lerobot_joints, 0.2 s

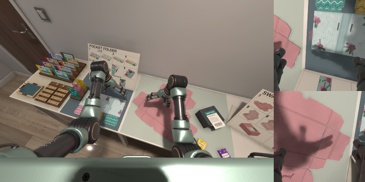R joints 10 -8 98 7 -105 -73, 482 -134 932, 5 25 -97, 23 94 26, 126, tips 0 -75 146, 12 74 147, -12 74 147. L joints 28 -6 74 7 -104 -100, 552 148 932, -5 -20 -98, 24 95 -21, 126, tips 0 75 145, 12 -74 147, -12 -74 147. Torso joints 847. Base. Head 0 56. Camera 125 1 1597, 56 0 -83, 0 -100 0
{"right_j1.pos": 10.5, "right_j2.pos": -8.0, "right_j3.pos": 97.7, "right_j4.pos": 7.1, "right_j5.pos": -104.5, "right_j6.pos": -73.0, "right_grip.pos": 100, "right_thumb_x.pos": 0.0, "right_thumb_y.pos": -74.9, "right_thumb_z.pos": 145.6, "right_index_x.pos": 11.5, "right_index_y.pos": 73.6, "right_index_z.pos": 146.7, "right_middle_x.pos": -11.5, "right_middle_y.pos": 73.6, "right_middle_z.pos": 146.7, "left_j1.pos": 27.8, "left_j2.pos": -5.5, "left_j3.pos": 73.8, "left_j4.pos": 7.2, "left_j5.pos": -103.7, "left_j6.pos": -99.7, "left_grip.pos": 100, "left_thumb_x.pos": 0.0, "left_thumb_y.pos": 75.2, "left_thumb_z.pos": 145.4, "left_index_x.pos": 11.5, "left_index_y.pos": -74.1, "left_index_z.pos": 146.5, "left_middle_x.pos": -11.5, "left_middle_y.pos": -74.1, "left_middle_z.pos": 146.5, "t1.pos": 847.4, "forward.pos": 0.0, "left.pos": 0.0, "turn_left.pos": 0.0, "pan.pos": 0.0, "tilt.pos": 56.1}

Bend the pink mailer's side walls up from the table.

{"right_j1.pos": 10.3, "right_j2.pos": -8.0, "right_j3.pos": 97.8, "right_j4.pos": 7.1, "right_j5.pos": -104.6, "right_j6.pos": -73.0, "right_grip.pos": 100, "right_thumb_x.pos": 0.0, "right_thumb_y.pos": -74.9, "right_thumb_z.pos": 145.6, "right_index_x.pos": 11.5, "right_index_y.pos": 73.6, "right_index_z.pos": 146.8, "right_middle_x.pos": -11.5, "right_middle_y.pos": 73.6, "right_middle_z.pos": 146.8, "left_j1.pos": 27.7, "left_j2.pos": -5.6, "left_j3.pos": 74.0, "left_j4.pos": 7.1, "left_j5.pos": -103.8, "left_j6.pos": -99.7, "left_grip.pos": 100, "left_thumb_x.pos": 0.0, "left_thumb_y.pos": 75.2, "left_thumb_z.pos": 145.4, "left_index_x.pos": 11.5, "left_index_y.pos": -74.1, "left_index_z.pos": 146.5, "left_middle_x.pos": -11.5, "left_middle_y.pos": -74.1, "left_middle_z.pos": 146.5, "t1.pos": 847.4, "forward.pos": -2.0, "left.pos": 3.0, "turn_left.pos": -2.9, "pan.pos": 0.0, "tilt.pos": 56.1}
